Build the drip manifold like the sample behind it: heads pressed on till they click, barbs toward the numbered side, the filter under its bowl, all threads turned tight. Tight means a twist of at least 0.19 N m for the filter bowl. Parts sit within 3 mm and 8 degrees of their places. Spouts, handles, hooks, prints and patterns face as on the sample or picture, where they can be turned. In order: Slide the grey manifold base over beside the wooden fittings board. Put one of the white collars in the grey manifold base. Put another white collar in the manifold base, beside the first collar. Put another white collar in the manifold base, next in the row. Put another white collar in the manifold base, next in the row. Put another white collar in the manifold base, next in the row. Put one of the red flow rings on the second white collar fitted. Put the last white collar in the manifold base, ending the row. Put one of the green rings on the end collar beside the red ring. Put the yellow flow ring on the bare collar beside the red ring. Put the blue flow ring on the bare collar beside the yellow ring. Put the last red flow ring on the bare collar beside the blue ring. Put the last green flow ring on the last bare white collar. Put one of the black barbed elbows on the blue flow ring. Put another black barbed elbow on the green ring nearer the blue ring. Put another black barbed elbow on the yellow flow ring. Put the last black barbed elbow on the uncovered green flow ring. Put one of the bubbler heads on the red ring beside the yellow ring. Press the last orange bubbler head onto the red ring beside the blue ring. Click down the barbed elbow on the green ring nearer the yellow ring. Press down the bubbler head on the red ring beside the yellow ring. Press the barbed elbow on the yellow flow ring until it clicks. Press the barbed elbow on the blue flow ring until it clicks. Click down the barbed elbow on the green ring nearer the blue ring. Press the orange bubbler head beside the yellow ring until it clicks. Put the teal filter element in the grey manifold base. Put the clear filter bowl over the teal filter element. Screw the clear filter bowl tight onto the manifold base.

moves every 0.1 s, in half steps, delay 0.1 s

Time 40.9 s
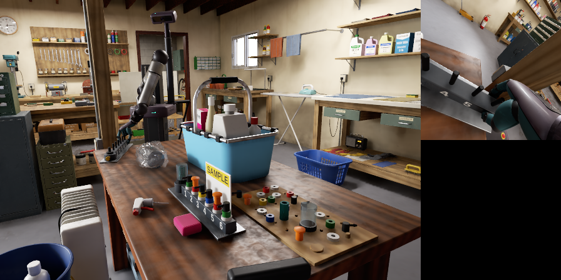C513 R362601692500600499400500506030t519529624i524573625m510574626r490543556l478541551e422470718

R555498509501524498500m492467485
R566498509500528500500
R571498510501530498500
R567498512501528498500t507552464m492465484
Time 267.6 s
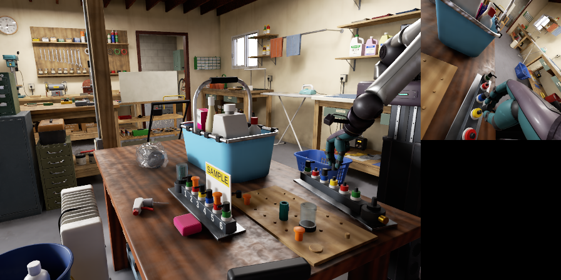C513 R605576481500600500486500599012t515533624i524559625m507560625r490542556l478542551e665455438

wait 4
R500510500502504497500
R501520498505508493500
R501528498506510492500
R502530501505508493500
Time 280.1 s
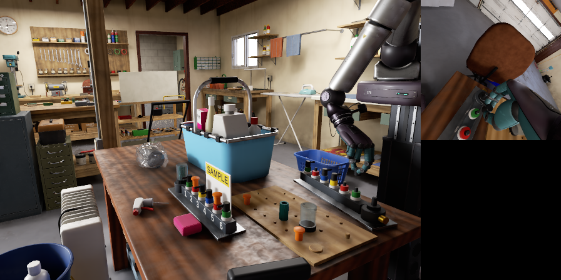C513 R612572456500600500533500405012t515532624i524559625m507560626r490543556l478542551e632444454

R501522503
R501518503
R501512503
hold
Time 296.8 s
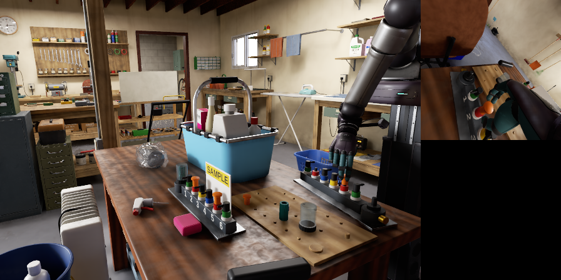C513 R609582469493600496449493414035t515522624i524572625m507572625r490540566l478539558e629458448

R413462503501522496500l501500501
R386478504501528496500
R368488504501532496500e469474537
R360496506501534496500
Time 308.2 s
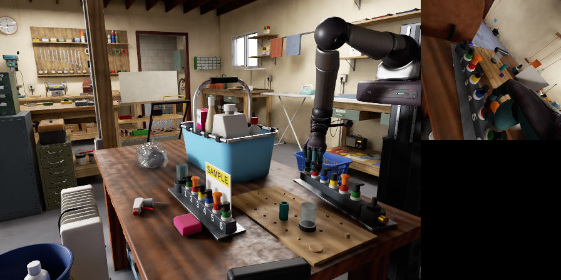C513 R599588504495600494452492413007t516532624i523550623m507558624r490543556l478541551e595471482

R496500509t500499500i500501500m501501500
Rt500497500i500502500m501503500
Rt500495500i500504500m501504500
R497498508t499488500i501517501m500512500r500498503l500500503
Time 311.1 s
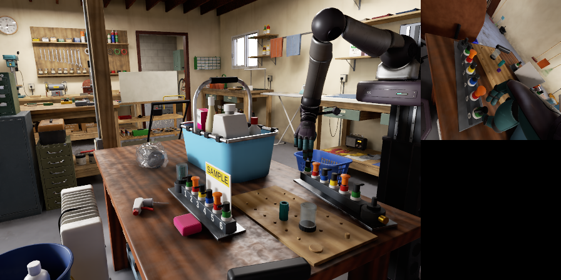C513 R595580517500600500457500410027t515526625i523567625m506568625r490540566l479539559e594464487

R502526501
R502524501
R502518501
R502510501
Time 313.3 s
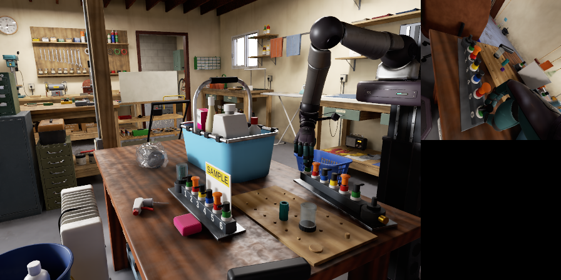C513 R595586517500600500460500408014t515530624i524558626m506561625r490540566l479539559e593470486

R502498501500488500500t501512497i499497498m500495498r500500497l500500497
R502500501500490500500t501510497r500500497
Rt500507498m500497499r500500497l501500497
R502500501500496500500r500500497
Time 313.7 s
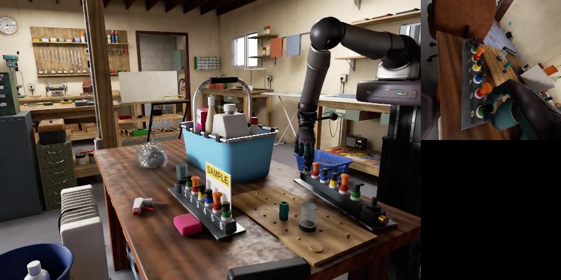C513 R595585517500600500466500406012t515532624i523559625m506560625r490540564l479539557e593470486

Rr500500497l501501498
Rr500500497l500500498
hold
Rt501507498i499497499m500496498r500501498l500501498
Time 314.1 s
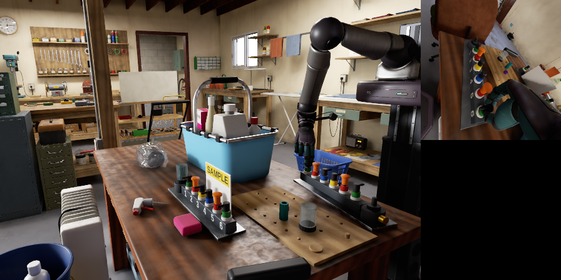C513 R595586517500600500468500405012t515532624i524559625m506560625r490540560l479540555e593470486

Rt500503499i500499500m500498499r500500499l500501499
R502500501t499500500i501500500m500500501r500500501l500500501
R502496501t500498500i500502500m500502500
R502490501t500496500i500504500m500504500
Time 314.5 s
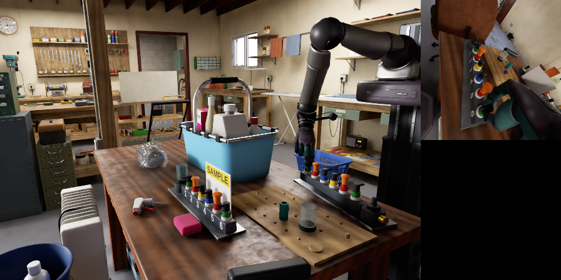C513 R595586517500600500468500405014t515531624i524559625m507561626r491540559l479540553e593470486

R502478501
R500464500t500499500i500503500m500504500r500500501l501500501
R500458500i500503500r500500503l501499502
R502458501r500500504l500499503
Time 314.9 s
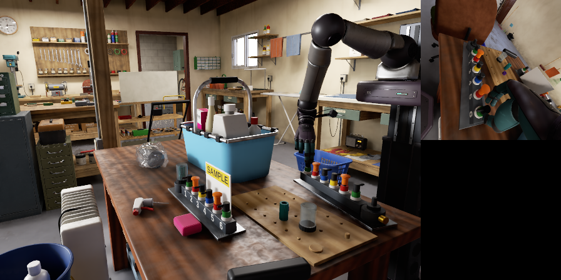C513 R595582517500600500469500405021t515528624i524563625m507565625r491540560l479540555e594468485

R502464501
R502472501l500500502
R500480500t500499500r499500502l500500502
R502490501
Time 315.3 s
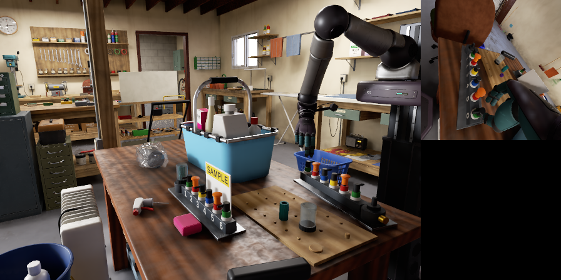C513 R595576517500600500468500405023t515528624i524565625m507566625r491540564l479539558e596462484

Rr500500502
Rl500500501
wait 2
Rt504502500i500505501m500501500
Rt528515497i502524501m500512503r500499505l501500501
Rt547533485i503549493m500545502r498509534l500500514
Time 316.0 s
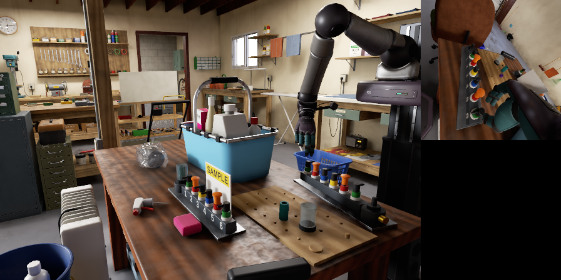C513 R595575517500600500468500405024t516528624i524567625m507566625r490540566l478539560e596461484

Rt545549469i502559480m499563493r494551553l492523540
Rt519556458i501550473m498565476r493596529l481565536
Rt494545465i500526481m498539479r495587499l479576511
Rt487525480i500511489l488555487
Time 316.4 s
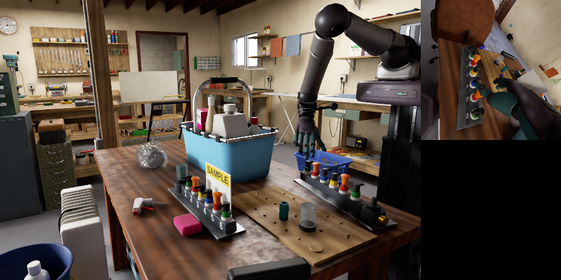C513 R595575517500600500468500405039t572578594i527631609m506632619r484592622l471564602e596461484

Rt491508496i498500500m499502498l498520488
Rt498493506i493478518m499477514r500496503
Rt494479512i490445529m499428514r502451516l503481511
Rt484466511i493420521m501404479r506411494l511440508
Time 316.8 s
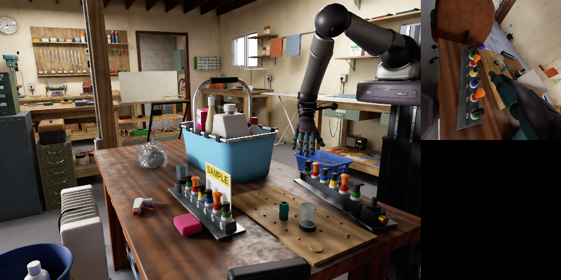C513 R595575517500600500468500405023t559600578i524635606m504642613r483637606l459618591e596461484

Rt472458501i498435507m502429456r506419460l517426478
Rt473464494i501465498m502471456r503457447l513449459
Rt480476494i500490498l509483467
Rt492490497i500497499
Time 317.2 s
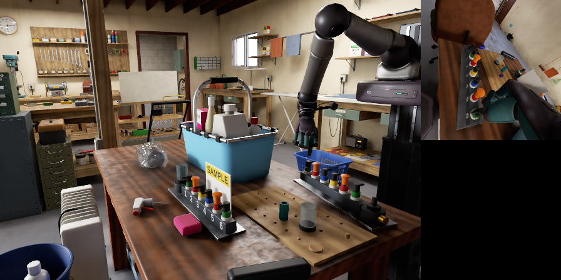C513 R595575517500600500468500405000t532556585i517555627m506545582r489541578l475540575e596461484

Rt497497498i500497499l501500494
Rt498498498i500495499
R501498498
R504496491497500501500t498499499
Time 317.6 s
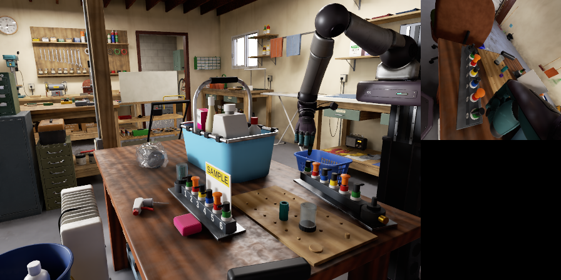C513 R595575517500600500468500405000t523545581i517551625m506544575r490540566l478539560e596461484

R509496477497498501500
R513496456494496501500
R521498432491494499500e521488466
R528498407488492499500e529486454
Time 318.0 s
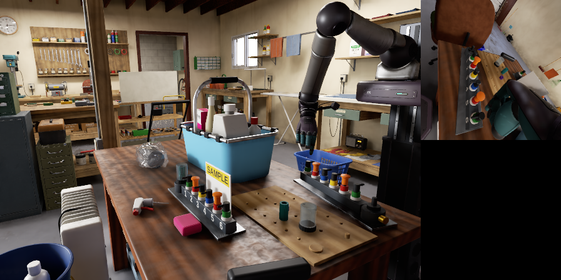C513 R596575514500600499469499405000t521544580i517547624m506544575r490540566l478539560e597460483

R532498391487490498500e536484452
R535498379484490499500e540482445
R536500374484490499500
R537500375483490500500
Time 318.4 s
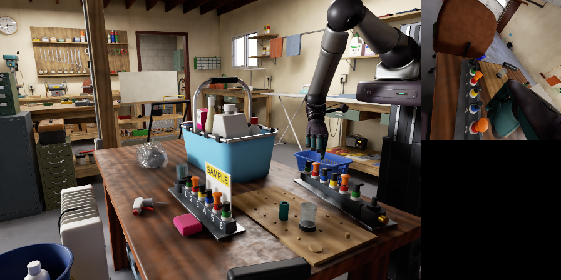C513 R601574496501600491474492404000t521544580i517547624m506544575r490540566l478539560e603457475

R536500377483490500500
R536498381483490500500
R533498389486490500500e541490462
R529500406487492501500e534494465
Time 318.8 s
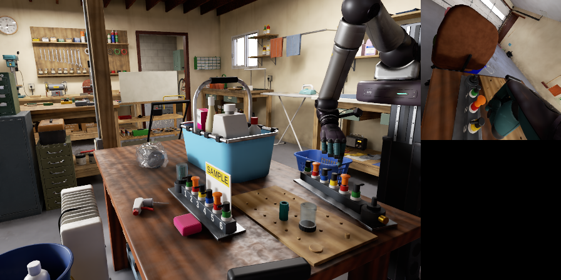C513 R607575474502598482480483404000t521544580i517547624m506544575r490540566l478539560e610454467

R522500423488494499500e525498474
R516506445490496500500
R511514466
R507522483
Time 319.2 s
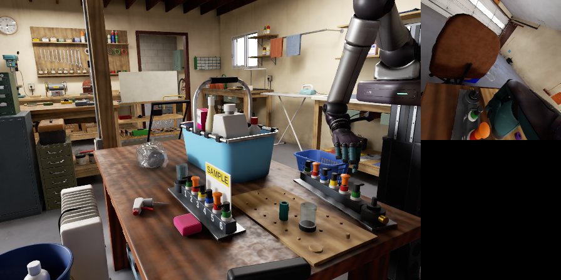C513 R611575459503597476484476404000t521544580i517547624m506544575r490540566l478539560e615453462

R503526492
R501524498
hold
R501508503
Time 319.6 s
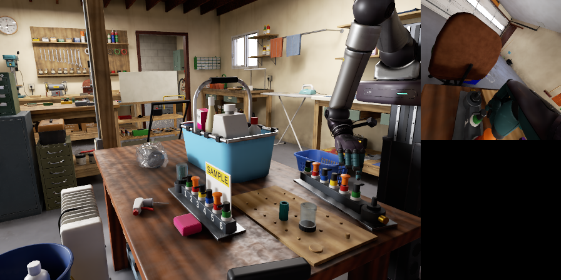C513 R612579456503597474484475404000t521544580i517547624m506544575r490540566l478539560e614457461

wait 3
R501498503
hold
hold
R499498504
hold
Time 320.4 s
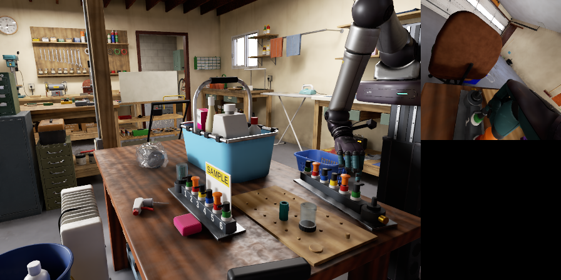C513 R612580456503597474484475404000t521544580i517547624m506544575r490540566l478539560e613458461

hold
hold
R502502504
R501506506
R501510506
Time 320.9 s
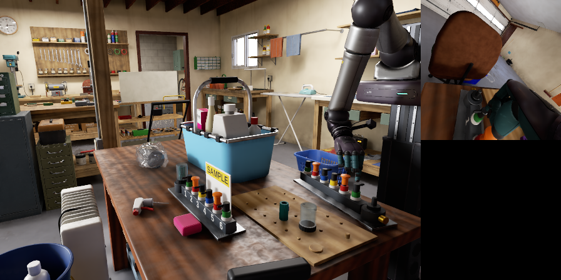C513 R612580457503597474484475404000t521544580i517547624m506544575r490540566l478539560e613458461

R499512504
R501512503
R501514503
R502516504
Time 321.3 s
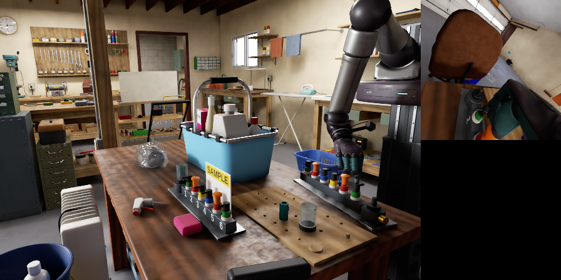C513 R612582457503597474484475404000t521544580i517546624m506544575r490540566l478539560e612460461

R502522504i500502501
R501526506i500502501
R501528506
R502530504
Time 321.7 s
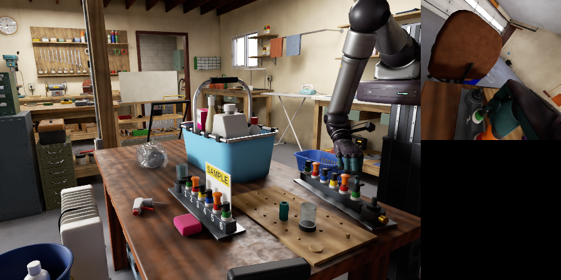C513 R612582457503596473484473405000t521544580i517549625m506544575r490540566l478539560e612461461

R502530504
R502524504i499501500
R502518504
R502510501i499500500
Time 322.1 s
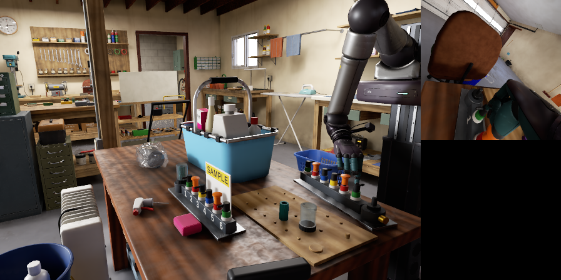C513 R612583457503596472484473405000t521544580i517548625m506544575r490540566l478539560e611462462

R501500503
R501492503i500501500
R501482503e512482496
R500468507e513472499
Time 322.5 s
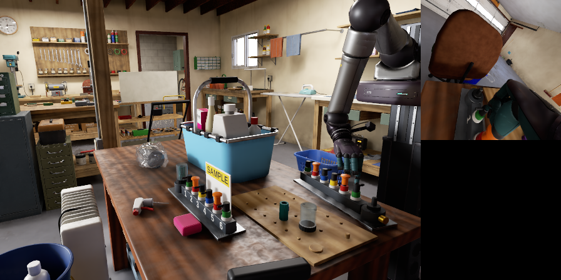C513 R612582457503597474484475404000t521544580i517547624m506544575r490540566l478539560e612461461

R500460514i500502501
R493466532i500502501
R489478548
R486488556
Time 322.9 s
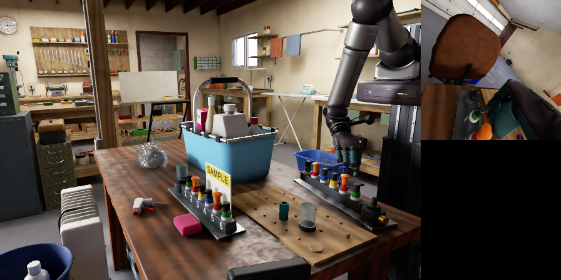C513 R611577459503597474484475404000t521544580i518547624m506544575r490540566l478539560e613456462

R486496551
R492500540
R494502530
R497502518
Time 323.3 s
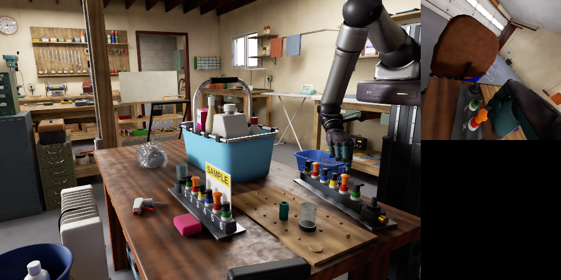C513 R609576467503597474484475404000t521544580i518548625m506544575r490540566l478539560e609456466

hold
hold
R501500503
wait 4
R502500501
hold
hold
R502506501
